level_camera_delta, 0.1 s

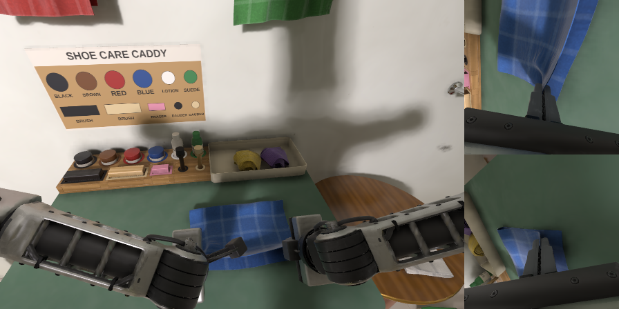R 133 457 277, -8 82 57, 10 57 -81, 2. L -81 458 250, -7 82 57, 10 58 -81, 2. Base. Head -10 37. Camera 1266, 0 60 80, 100 0 0

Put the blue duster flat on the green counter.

R500499500500500500501 L500500501500500500501 B500500500 E500500
